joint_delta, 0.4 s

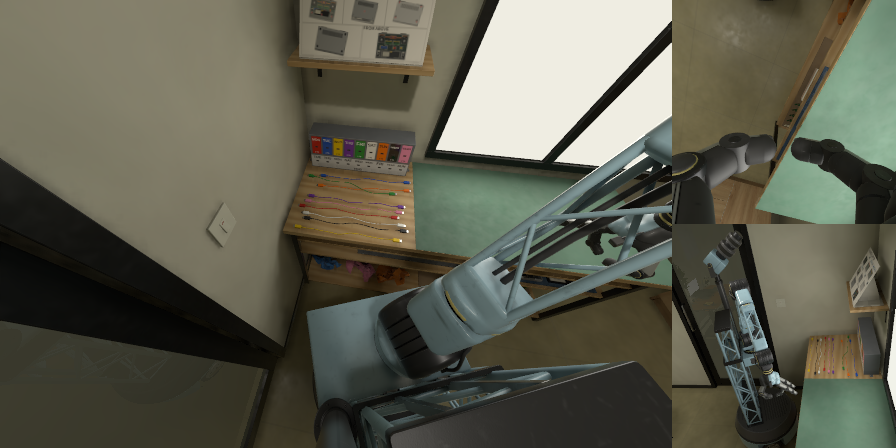R joints 79 17 -4 112 0 45 -81, 136 -599 1057, 0 -11 -99, 100 -3 0, 13, tips 0 -20 158, 30 124 157, 0 17 160, -30 124 157. Torso joints 484. Base. Camera 11 188 1625, 56 -12 -82, -21 -98 0

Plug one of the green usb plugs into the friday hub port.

R500494500497500509500501t500500500i500500500m500500500r500500500 T457 B500500500
